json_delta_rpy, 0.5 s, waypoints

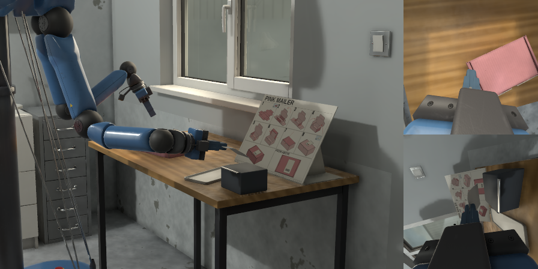R 556 -554 918, 96 20 -18, -17 -3 -98, 0. L 534 255 912, 46 -8 -88, -17 -98 0, 0. Base. Camera -134 -2336 1312, 32 93 -18, 94 -33 0

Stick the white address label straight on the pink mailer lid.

{"right": {"position": {"x": -7.5, "y": 175.7, "z": -3.0}, "rotation": {"roll": 0.1, "pitch": -0.1, "yaw": 3.3}}, "left": {"position": {"x": -0.1, "y": 0.1, "z": 0.0}}}
